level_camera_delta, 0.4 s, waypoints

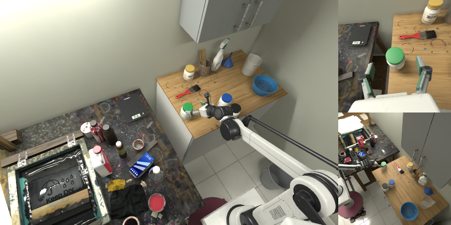R 230 948 648, -44 69 57, 79 0 61, 111. Base. Camera 1101, 6 84 54, 100 -7 0

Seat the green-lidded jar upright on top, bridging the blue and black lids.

R468551542 B500500500
